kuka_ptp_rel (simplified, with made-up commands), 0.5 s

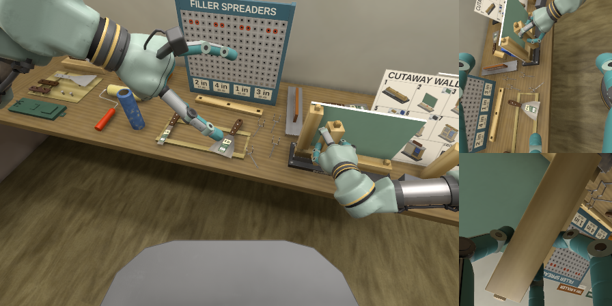R joints 73 56 -118 125 5 -91 51, 546 -292 189, 95 -7 -31, 7 100 0, 42, tips 0 -36 147, 22 14 145, -22 15 145. L joints 78 40 -48 128 -113 90 -111, 423 38 440, 22 -71 -67, -97 -20 -10, 142, tips 0 82 147, 71 -41 147, -71 -41 147. Torso joints 460. Base. Head 0 51. Camera 101 -1 689, 62 0 -78, 0 -100 0

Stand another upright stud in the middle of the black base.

R: PTP_REL {A1 3.08, A2 3.26, A3 1.32, A4 -7.12, A5 3.42, A6 4.70, A7 0.06}
R: GRIP(27.1)
L: PTP_REL {A1 -0.13, A2 0.03, A3 -0.04, A4 0.11, A5 -0.10, A6 -0.08, A7 0.05}
SET_torso({t1 1.0})
